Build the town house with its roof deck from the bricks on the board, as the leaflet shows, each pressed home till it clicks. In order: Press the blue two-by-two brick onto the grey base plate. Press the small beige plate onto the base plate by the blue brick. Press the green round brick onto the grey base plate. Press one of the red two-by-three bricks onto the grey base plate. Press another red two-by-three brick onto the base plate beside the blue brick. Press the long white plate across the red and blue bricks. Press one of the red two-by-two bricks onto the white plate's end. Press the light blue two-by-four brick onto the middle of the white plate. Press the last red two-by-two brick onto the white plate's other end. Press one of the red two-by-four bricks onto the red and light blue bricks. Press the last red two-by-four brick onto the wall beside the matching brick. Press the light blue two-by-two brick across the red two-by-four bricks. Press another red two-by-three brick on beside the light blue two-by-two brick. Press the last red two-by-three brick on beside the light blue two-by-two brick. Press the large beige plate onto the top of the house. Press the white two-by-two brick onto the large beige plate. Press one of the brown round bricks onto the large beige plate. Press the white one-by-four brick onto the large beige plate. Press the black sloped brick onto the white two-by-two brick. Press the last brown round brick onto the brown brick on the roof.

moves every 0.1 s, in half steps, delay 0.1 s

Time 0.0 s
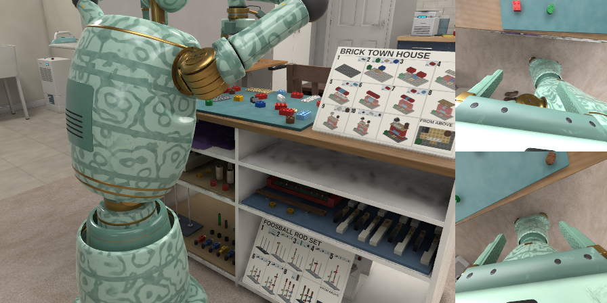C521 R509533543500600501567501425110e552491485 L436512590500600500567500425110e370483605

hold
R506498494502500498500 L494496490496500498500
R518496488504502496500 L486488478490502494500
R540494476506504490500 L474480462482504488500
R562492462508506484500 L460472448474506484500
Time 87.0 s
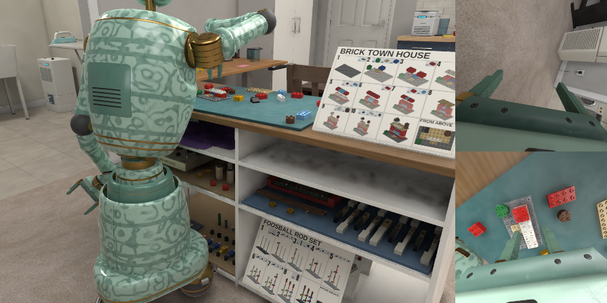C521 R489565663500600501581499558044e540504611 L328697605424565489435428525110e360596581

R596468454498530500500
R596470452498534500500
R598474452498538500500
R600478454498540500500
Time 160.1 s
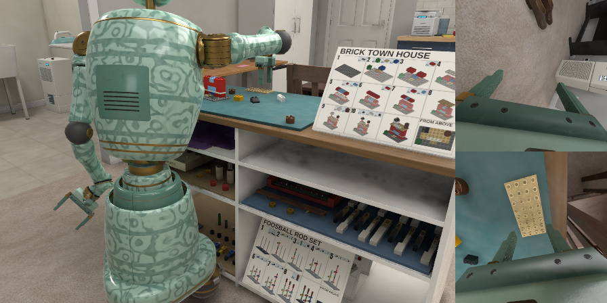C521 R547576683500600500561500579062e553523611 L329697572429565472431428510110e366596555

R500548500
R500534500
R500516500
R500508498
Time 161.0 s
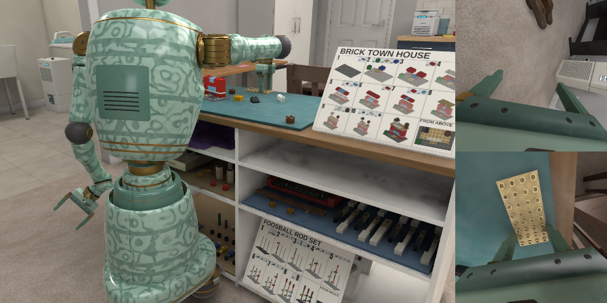C521 R547585684500600500561500579062e553528611 L329697572429565472431428510110e366596555

R500502500500500500490
R500502498500500500490
R500502498500500500490
hold
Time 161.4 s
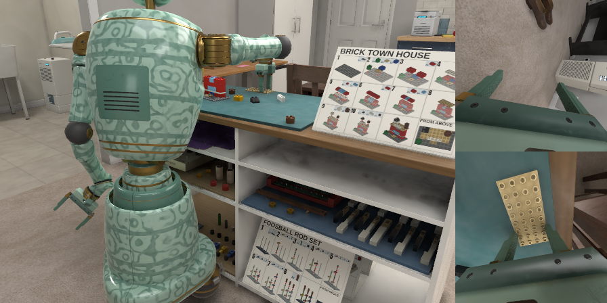C521 R547585684500600501561499579057e554528611 L329697572429565472431428510110e366596555

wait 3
R500488500
R498472500
R496446498
R490428494
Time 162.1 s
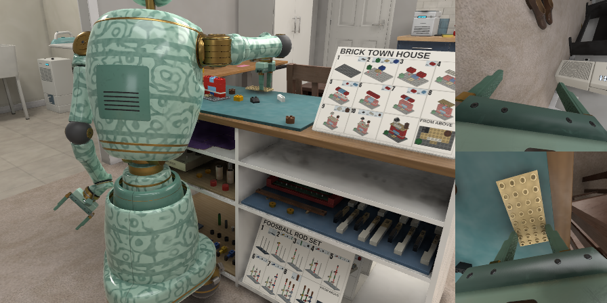C521 R547581684500600500561500579057e554527611 L330697572429565472431428510110e366596555

R474430484500502500500
R452442476498504500500
R434450466498506500500
R418454458498508502500
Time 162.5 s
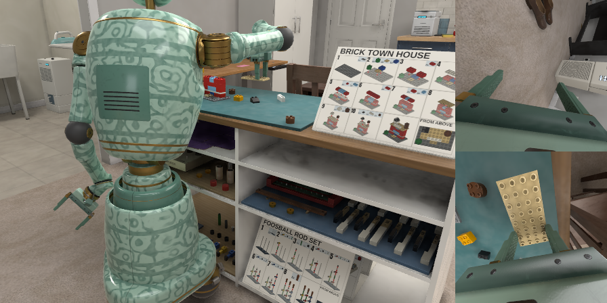C521 R540568680501600501562499578057e555520609 L329697572429565472431428510110e366596555

R410460452498510502500
R410466450498514502500e500458488
R408470450498516502500e496458492
R404474450500516500500
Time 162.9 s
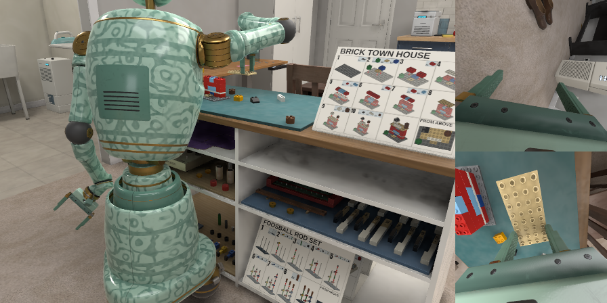C521 R522560670501600500569499573057e556512606 L330697572429565472431428510110e366596555

R404484450500516500500
R404490450498514502500
R408496452498512502500
R416500456498510502500
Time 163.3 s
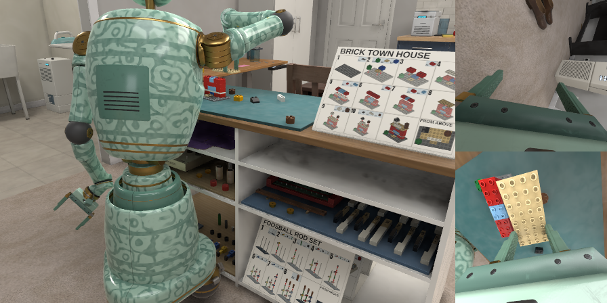C521 R502557659501600500576499565057e554505606 L329697572429565472431428510110e366596555

R436502466
R458502478500504502500
R480502490
hold
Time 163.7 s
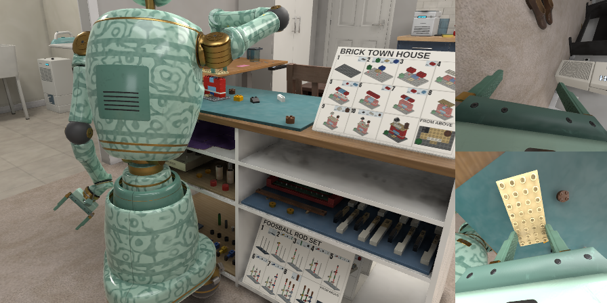C521 R491557653500600500579500562057e550502610 L329697572429565472431428510110e366596555

hold
hold
R500512498502500498500
R500522498
R500522500502498498500
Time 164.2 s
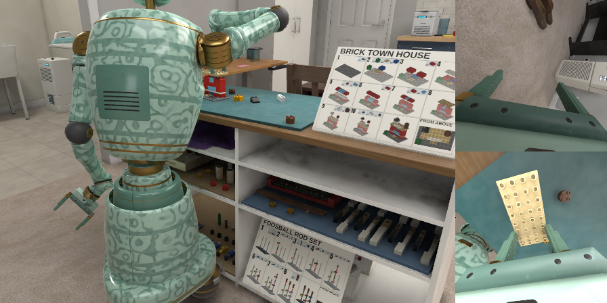C521 R491558652500600500579499561057e550502610 L329697572429565472431428510110e366596555

R500516500
R498508496
R498502494
R498502498
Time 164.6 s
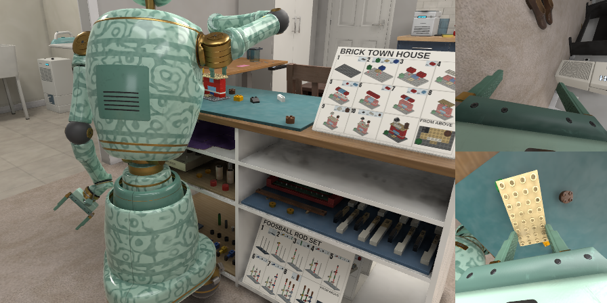C521 R491562653501600501578498562057e550504610 L329697572429565472431428510110e366596555

R498502504
R502502504
R506504500
R504516498
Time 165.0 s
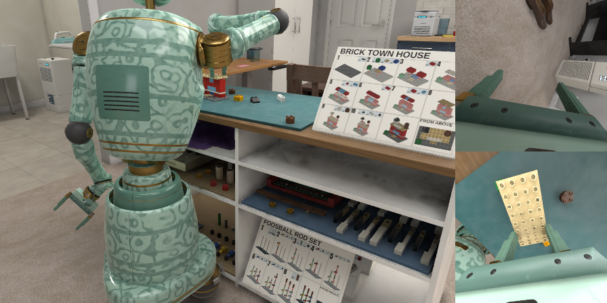C521 R491562652501600501578498562057e550504611 L330697571429565473431428510110e366596555

R500528498
R500530500
hold
R502516498
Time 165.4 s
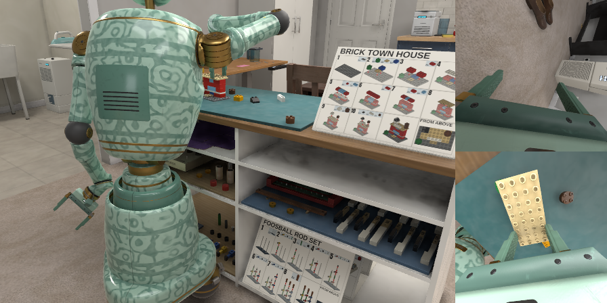C521 R491562652501600503578498562057e550505610 L329697571429565473431428510110e366596555

R502506498
R500504498
hold
hold
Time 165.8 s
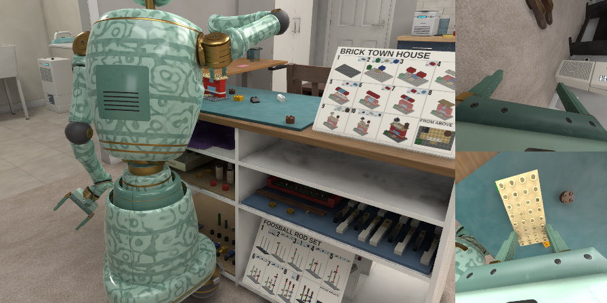C521 R491562652501600502578498562057e550505610 L329697571429565472431428510110e366596555

R500504500498500500510
R500504500498500500509
hold
hold
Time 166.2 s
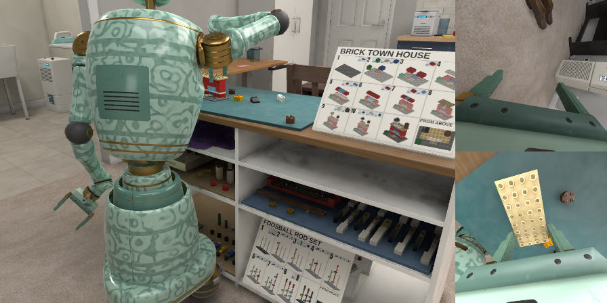C521 R491563653501600502578499562066e550505611 L329697572429565472431428510110e366596555

R500496498
R500486500
R498478504
R488482516
